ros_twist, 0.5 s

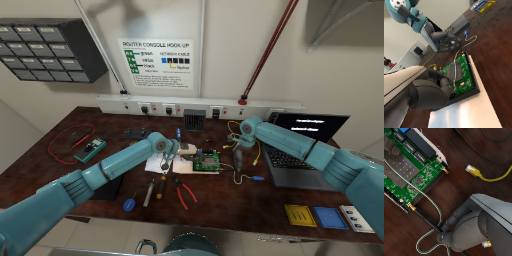R 446 -197 770, -75 -1 -66, 66 0 -75, 0, tips 16 39 124, 17 55 126, 7 44 64. L 481 27 765, 5 -14 -99, -36 92 -15, 0, tips 33 -78 95, 29 -110 122, 5 -40 64. Base. Head 3 47. Camera 155 5 1343, 68 4 -73, 6 -100 0

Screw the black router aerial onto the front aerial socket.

right_twist: {linear: {x: 0.000, y: 0.000, z: 0.000}, angular: {x: 0.00, y: 0.01, z: 0.00}}
right_gripper: {position: 0.000}
right_thumb: {thumb_x: 0.001, thumb_y: -0.004, thumb_z: 0.003}
right_index: {index_x: 0.000, index_y: 0.002, index_z: 0.003}
right_middle: {middle_x: 0.000, middle_y: 0.001, middle_z: -0.003}
left_twist: {linear: {x: 0.000, y: 0.000, z: 0.000}, angular: {x: 0.00, y: 0.00, z: 0.00}}
left_gripper: {position: 0.000}
left_thumb: {thumb_x: 0.000, thumb_y: 0.000, thumb_z: 0.000}
left_index: {index_x: 0.000, index_y: -0.003, index_z: -0.002}
left_middle: {middle_x: 0.000, middle_y: 0.000, middle_z: 0.000}
cmd_vel: {linear: {x: 0.000, y: 0.000}, angular: {z: 0.000}}
head: {pan: 0.00, tilt: 0.00}
